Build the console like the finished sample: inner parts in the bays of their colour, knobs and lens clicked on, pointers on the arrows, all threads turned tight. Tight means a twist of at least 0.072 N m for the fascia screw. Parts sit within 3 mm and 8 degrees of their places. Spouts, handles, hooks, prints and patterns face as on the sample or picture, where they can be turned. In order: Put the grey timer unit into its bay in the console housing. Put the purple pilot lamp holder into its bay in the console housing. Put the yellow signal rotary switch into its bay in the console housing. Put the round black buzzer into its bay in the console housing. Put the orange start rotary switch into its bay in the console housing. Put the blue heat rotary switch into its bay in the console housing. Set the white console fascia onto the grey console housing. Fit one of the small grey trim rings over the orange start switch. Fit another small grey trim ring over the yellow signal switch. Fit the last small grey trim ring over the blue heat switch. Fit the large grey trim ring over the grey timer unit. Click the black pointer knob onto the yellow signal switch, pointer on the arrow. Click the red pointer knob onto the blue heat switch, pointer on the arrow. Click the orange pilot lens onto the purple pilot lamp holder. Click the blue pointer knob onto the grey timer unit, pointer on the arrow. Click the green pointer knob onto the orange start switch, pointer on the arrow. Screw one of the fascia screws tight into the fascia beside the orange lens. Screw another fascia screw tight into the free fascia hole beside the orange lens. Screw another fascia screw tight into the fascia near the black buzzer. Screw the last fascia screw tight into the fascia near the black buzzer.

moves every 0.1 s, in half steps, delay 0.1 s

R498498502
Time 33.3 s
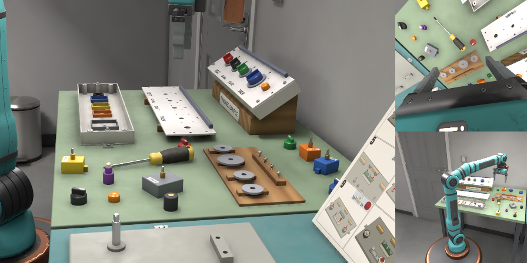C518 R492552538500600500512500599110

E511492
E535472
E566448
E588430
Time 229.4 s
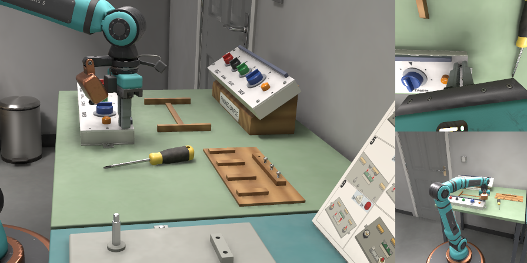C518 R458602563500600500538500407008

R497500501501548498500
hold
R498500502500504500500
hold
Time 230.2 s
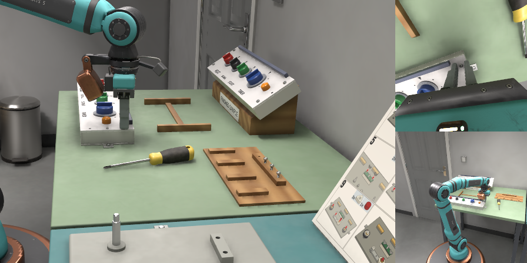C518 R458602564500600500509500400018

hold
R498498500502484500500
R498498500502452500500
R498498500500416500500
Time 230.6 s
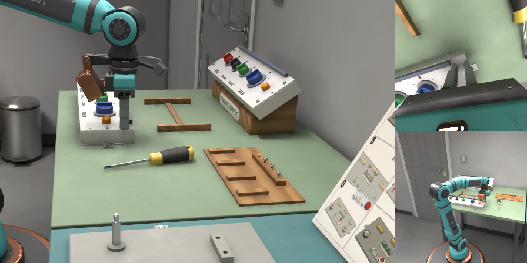C518 R458602564500600500518500402017

R500498500500388500500
R500498500500374500500
R500498500500368500500
R497498500500366500500
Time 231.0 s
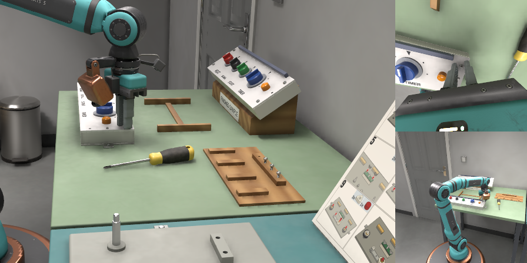C518 R459602563499600500578501438017

R497498500499364498500
R498498501499364498500
R498498501499366498500
R498498500500366500500
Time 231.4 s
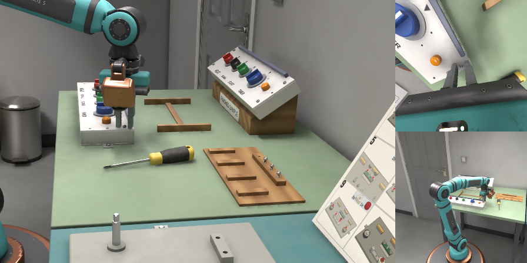C518 R459602563500600500600500505017

R498498500500366500500
R498498499500366500500
R497498501500366500500
R497498500500366500500
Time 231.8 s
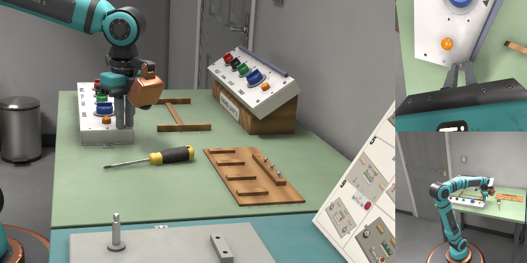C518 R459602563500600500556500583017

R498498501500364500500
R498498501502364499500
R498496500502364500500
R498496500500366500500
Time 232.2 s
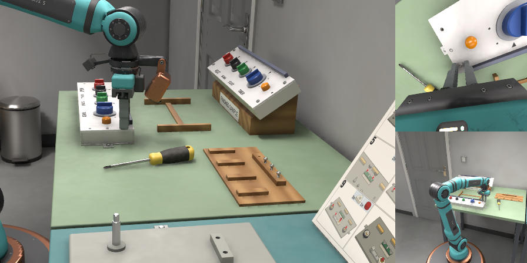C518 R458602564500600500488500599017

R498498500500366500500
R500498500500366500500
R500498500500366500500
R500498500500366500500
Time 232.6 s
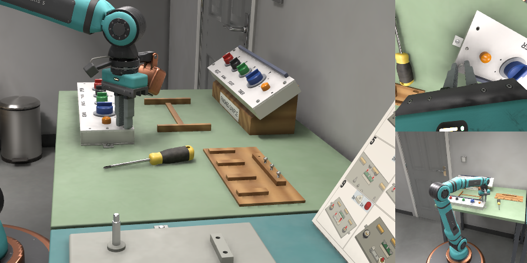C518 R459601563500600500414500550017

R498498501500364500500
R498498501500364500500
R498498500500366500500
R498498500500366500500
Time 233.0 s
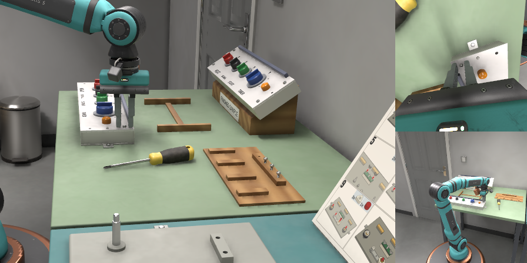C518 R459601564500600500402500480017

R498498499499370502500
R498498499499386502500
R497498500500408500500
R498498501500438500500
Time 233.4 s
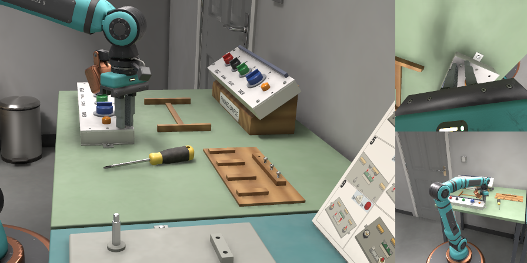C518 R459601563500600500447500415017

R498498501500462500483
hold
R498498501500494500500
hold
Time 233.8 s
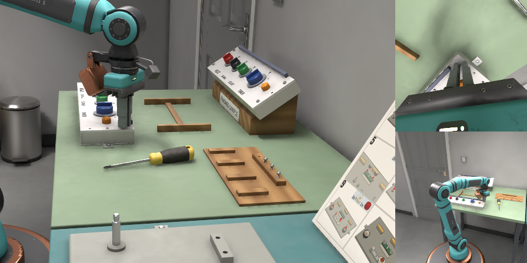C518 R458601563500600500462500407007

R498498501500510500500
R498498501500542500500
R498498501500576500500
R498498501500608500500
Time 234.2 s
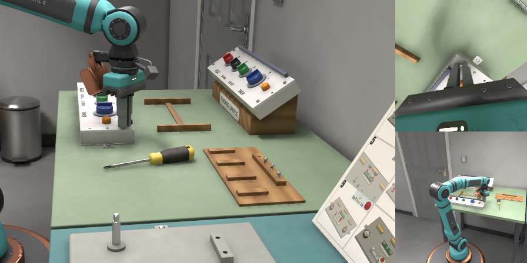C518 R458601563500600500444500417007

R498498501500626500500
R499498501500634500500
R499498502501636498500
R497498501501636498500
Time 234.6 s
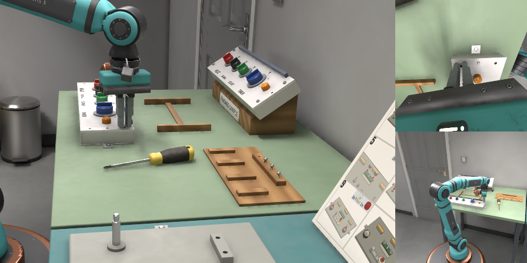C518 R459601563499600500402499481007

R498498502500636498500
R498498500500636500500
R498498500500636500500
R498498501500636500500
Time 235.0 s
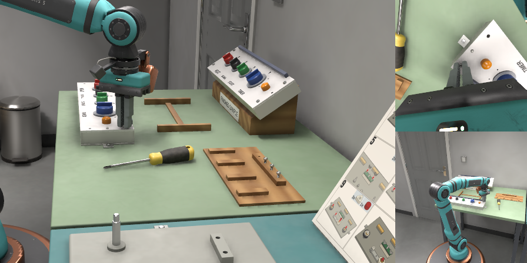C518 R459601563500600500419500559007

R498498501500636500500
R499498501500636500500
R497498501498636499500
R497498501498636499500
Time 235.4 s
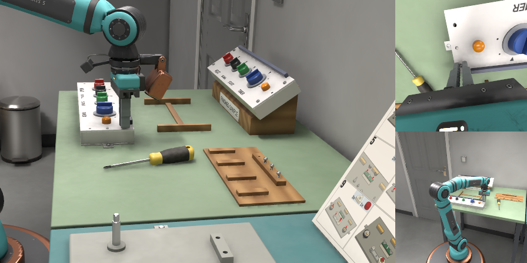C518 R459601563500600500489500599007

R498500502500636500500
R498500502500636500500
R498500501500636500500
R498500501500636500500
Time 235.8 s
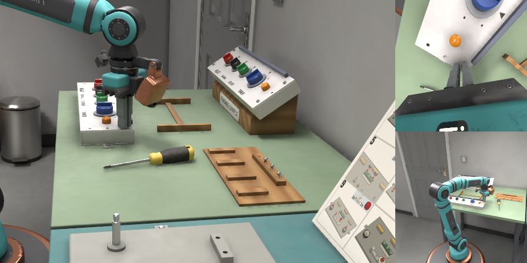C518 R459601563500600500566500575007

R499500501500636500500
R499500502500636500500
R497500501500636500500
R498500502500638500500
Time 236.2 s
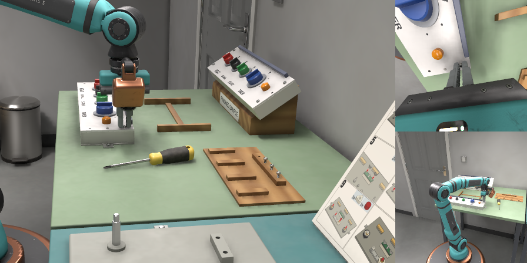C518 R459601563500600500600500502007

R498500502500638500500
R498500502502636500500
R498500501502636499500
R498500501502632499500
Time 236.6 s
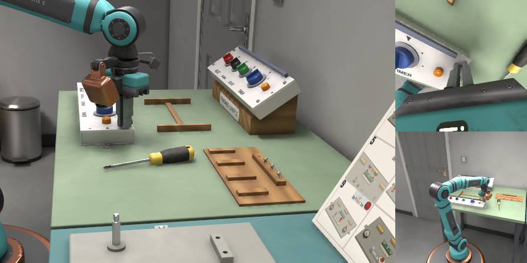C518 R458601563500600500576499435007

R499500501501620501500
R499500502502598501500
R499500502502562501500
hold
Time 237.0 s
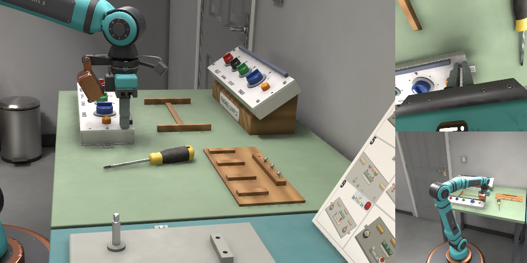C518 R458601563500600500513500401007

R498500502500508500500
hold
hold
R498500502500498500510
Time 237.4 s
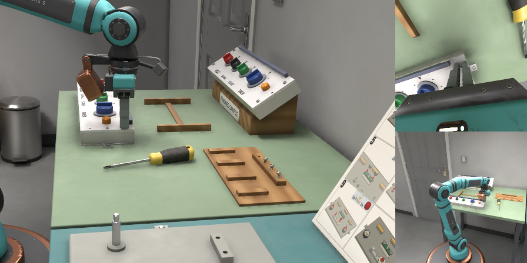C518 R458601563500600500509500400007

hold
R500500500500494500500
R500498500500466500500
R498496500500432500500
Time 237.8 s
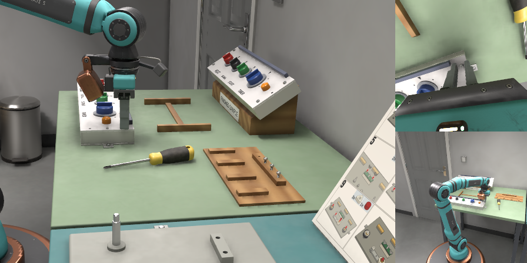C518 R459602564500600500514500401017

R498496500500398500500
R498496499500380500500
R498498499500370500500
R499498502500366500500
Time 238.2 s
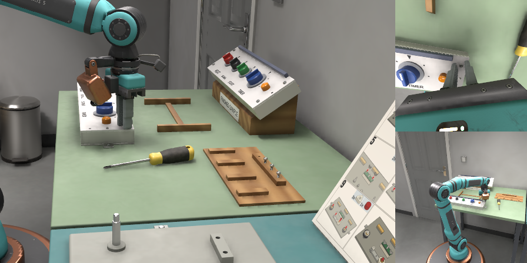C518 R459602563500600500573500432017

R499498501500364500500
R498498501500364500500
R497498499500366500500
R498498500500366500500
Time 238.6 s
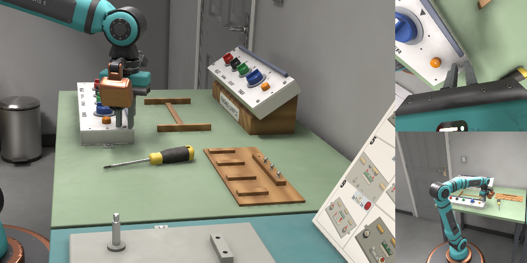C518 R459602564500600500600500497017

R498498500500366498500
R498498501501364498500
R497498501501364498500
R497498500500366500500
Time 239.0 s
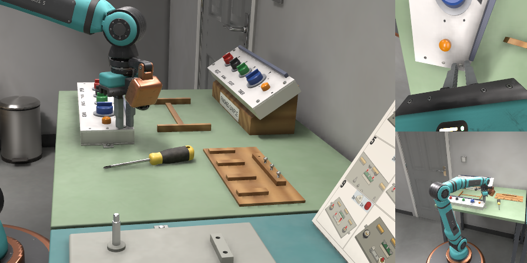C518 R458602564500600500563500578017

R499498498500366500500
R499498498500366500500
R498498501500364500500
R498498500500366500500
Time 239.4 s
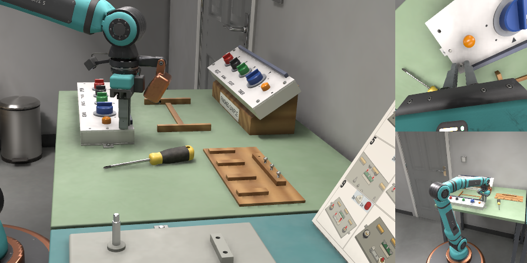C518 R459602563500600500486500599017

R498496502500366500500
R498496499500366500500
R499498502500364500500
R500498500500364500500
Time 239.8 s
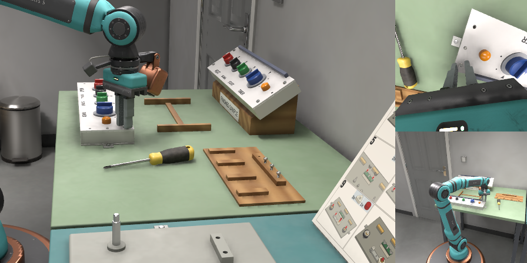C518 R458601563500600500424500565017

R498498501501366502500
R497498499501366502500
R498498500500366500500
R498498500500366500500
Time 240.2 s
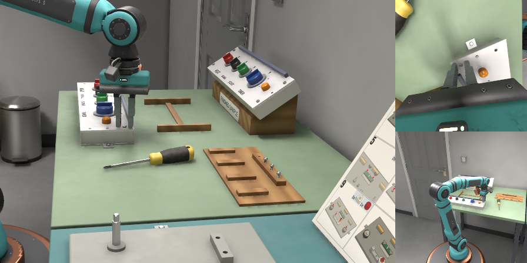C518 R459601564500600500401500489017

R498498500500366500500
R498498499500378500500
R500498500500396500500
R499498501500426500500
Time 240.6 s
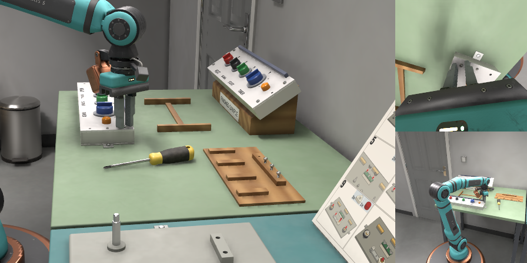C518 R459601563500600500437500422017

R498498501500454500483
R498498501500478500500
hold
R498498501500498500500
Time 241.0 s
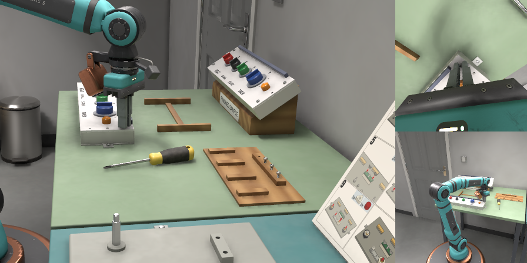C518 R459601563500600500462500408007

R498498501500502500500
R498498501500528500500
R498498501500562500500
R498498501500598500500
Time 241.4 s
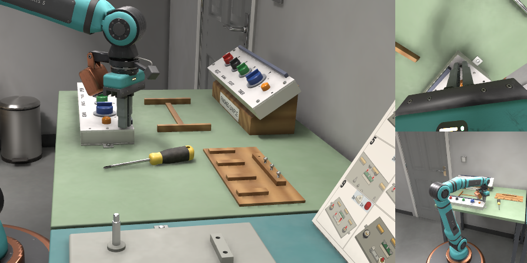C518 R459601563500600500449500414007

R498498501500618500500
R498498501500630500500
R499498502500634500500
R499498502500636500500
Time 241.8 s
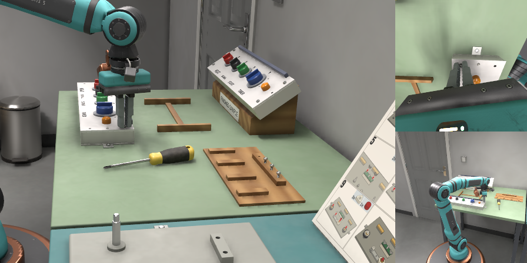C518 R459601563500600500407500463007

R499498502500636500500
R498498502500636500500
R498498502500636498500
R498498501499638498500
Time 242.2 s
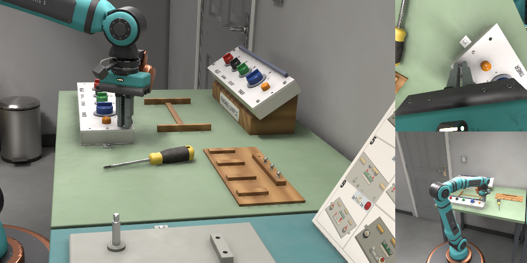C518 R458601563499600500415499552007

R498498501499638498500
R499498501500636500500
R499498502500636500500
R499498502500636500500
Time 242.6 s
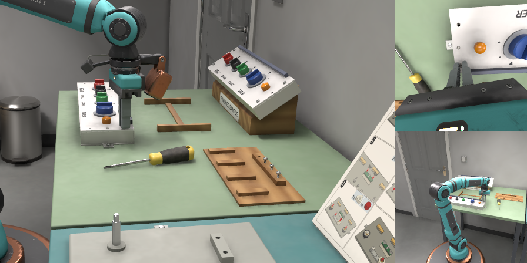C518 R458601563499600500471500596007

R500498502500636498500
R498498502500636498500
R498498500500636498500
R498498501500636500500
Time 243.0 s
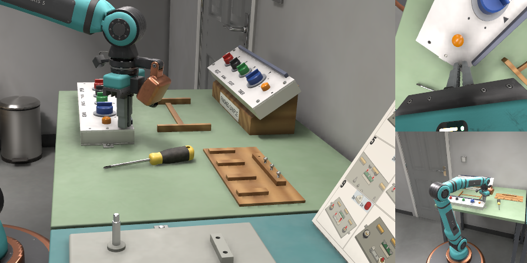C518 R459601563500600500560500580007

R498498501500636500500
R499498502500636500500
R499498502500636500500
R499498502499636502500
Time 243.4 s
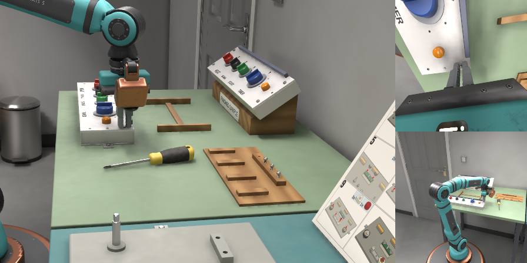C518 R459602563500600500600500510007

R498498502500636502500
R498498500500636500500
R498498501500636500500
R498498501500636500500
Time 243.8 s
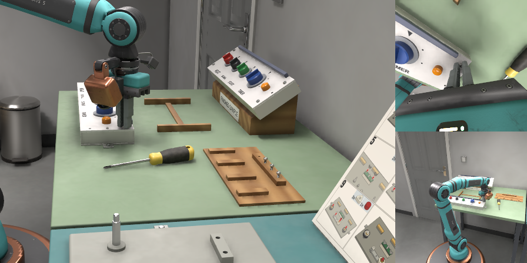C518 R459602563500600500575500433007

R499498501500626500500
R499498502501610498500
R499498502501578498500
hold
